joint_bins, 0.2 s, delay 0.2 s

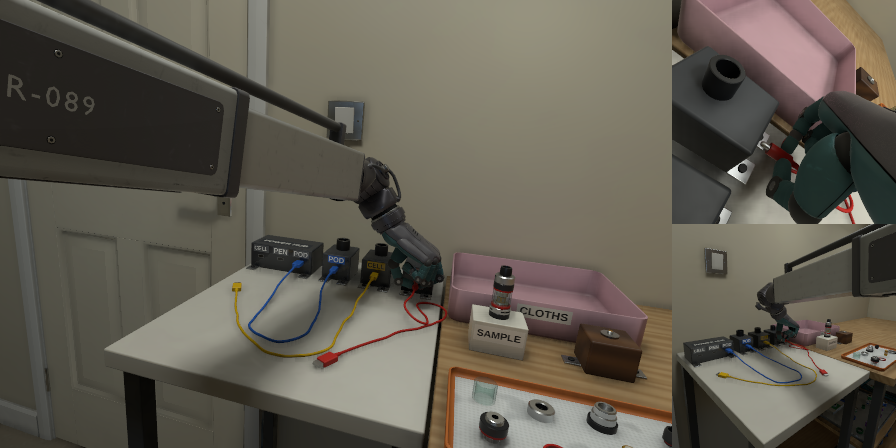R joints 17 80 267 -37 -75 88, 760 -321 20, 1 2 -100, -11 -99 -2, 0, tips 18 37 104, 20 57 104, 7 33 70, -8 29 64, -17 31 56. Torso joints 707. Base. Camera 36 -300 302, 96 18 -22, 20 -98 6

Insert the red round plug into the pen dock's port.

128 128 130 128 127 131 2 128 128 128 128 128 128 128 128 128 128 128 128 128 128 128 128 128 128 128
